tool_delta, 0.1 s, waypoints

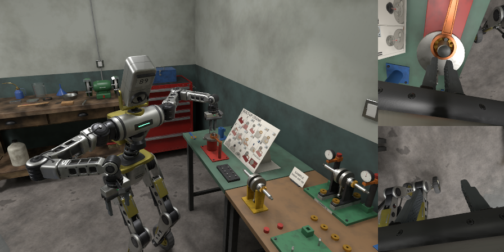R -308 718 843, 0 100 0, -69 0 -73, 70. L 150 679 1571, 0 100 0, -95 0 -30, 14. Base. Camera 850, -1 39 92, 100 2 0

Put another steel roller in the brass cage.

R500499500 L526499479500500499505 B500500500
